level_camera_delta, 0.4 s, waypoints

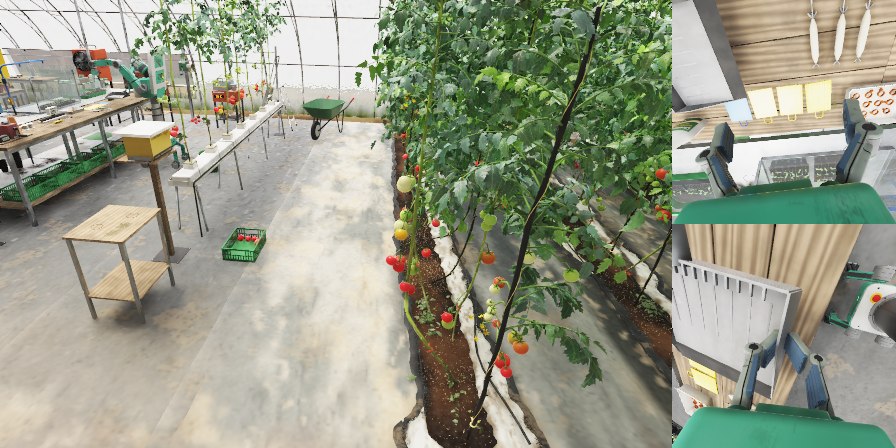R -2837 1048 5639, -33 94 3, 94 33 -9, 4. L -3056 845 5372, 0 100 0, -3 0 -100, 116. Base. Camera 2020, 1 47 88, 100 -2 0

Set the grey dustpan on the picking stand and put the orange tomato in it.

R500476500500500500496 L500500500500500500500 B500500500
